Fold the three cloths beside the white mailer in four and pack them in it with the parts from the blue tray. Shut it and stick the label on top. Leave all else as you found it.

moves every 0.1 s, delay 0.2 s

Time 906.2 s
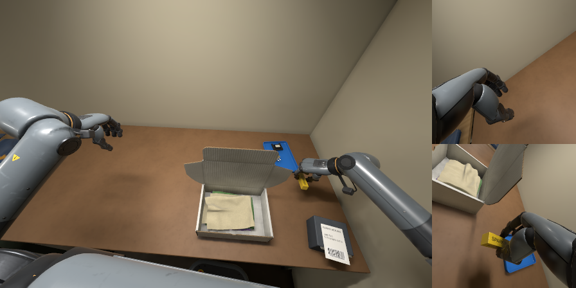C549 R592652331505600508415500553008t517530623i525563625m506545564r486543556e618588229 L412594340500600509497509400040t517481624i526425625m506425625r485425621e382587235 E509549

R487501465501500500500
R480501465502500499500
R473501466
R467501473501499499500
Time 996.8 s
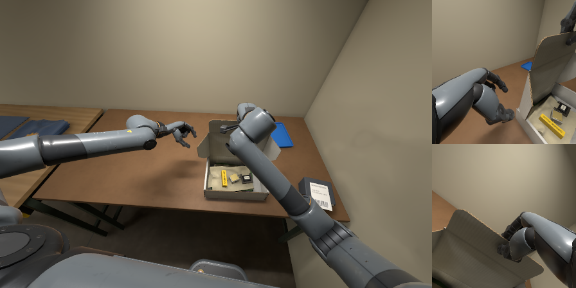C549 R523602367501592539503461592000t517536623i524550624m506551624r487551622e573612267 L469627371556583490471508405026t517483624i526425625m506456575r487460567e384557286 E509549

R500505494511500500500
R501506494511500500500
R501507494511500500500t502515495r500494497
R500508494512500499500
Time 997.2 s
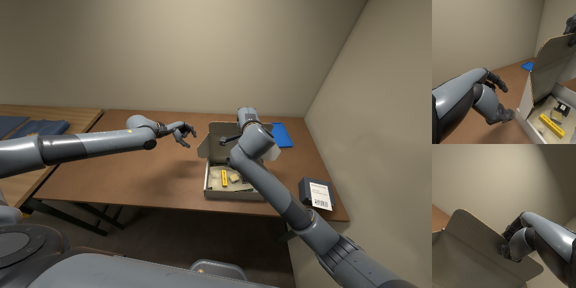C549 R523603365502584554503446584000t517536623i524551625m506552624r487551622e575615259 L469627371556583490471508405026t517483624i526425625m506456575r487460567e384557286 E509549

R500509494511500499500
R501510495511500500500
R501511495511500500500
R501512495511501499500e505503482
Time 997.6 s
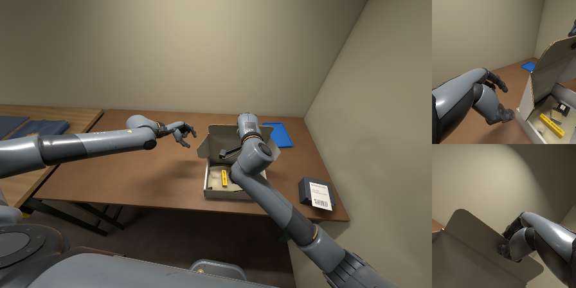C549 R523603363502574567502433574000t517536623i524551625m506552624r487551622e577617251 L469627371556583490471508405026t517483624i526425625m506456575r487460567e384557287 E509549

R501513496511501499500
R501513497511500500500
R501514497511500500500
R501514497511500500500t503513496i499489495m500496498
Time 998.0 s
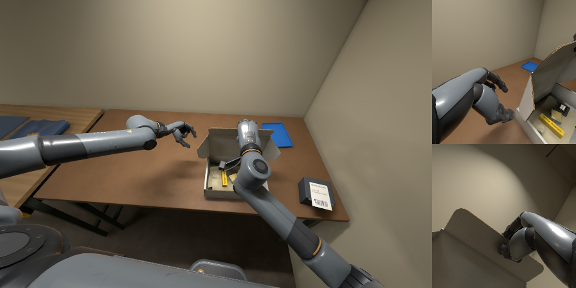C549 R523605360502561579502421561000t517537623i524552625m506552624r487552622e579619244 L469627371556583490471508405026t517483624i526425625m506456575r487460567e384557287 E509549

R501515496510500499500
R501515497510500499500
R501516497510500500500
R501514499508500500500
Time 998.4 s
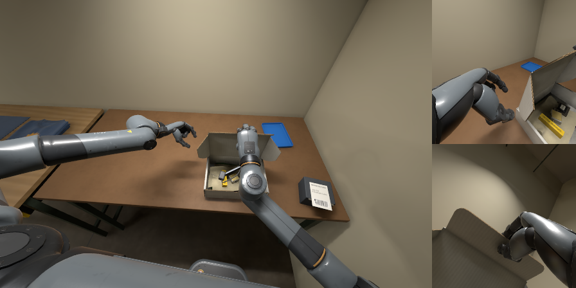C549 R523607357503547588501412547000t517538622i524552625m506552624r487552622e582619240 L469627371556583490471508405026t517483624i526425625m506456575r487460567e385557287 E509549

R500512500506500500500
hold
hold
hold
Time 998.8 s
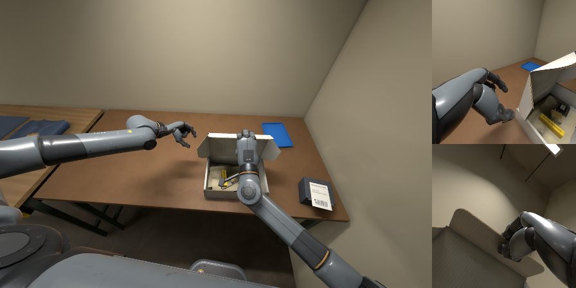C549 R522609356503538592501408538000t517537623i524551625m506552624r487552622e584617240 L469627371556583490471508405026t517483624i526425625m506456575r487460567e384557287 E509549

R501507502501500501500
R501509502503500501500
R501512502505500500500
R501513501506500500500
